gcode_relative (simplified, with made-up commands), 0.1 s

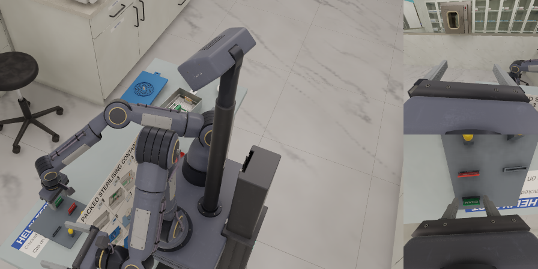R 534 161 42, 3 0 -100, 0 100 0, 58. L 249 416 418, 99 15 -7, 14 -98 -10, 110. Base. Camera -220 701 1421, 22 -61 -76, -91 -40 6

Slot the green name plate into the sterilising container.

T1 G91 G1 X-0.4 Y0.3 Z-0.8
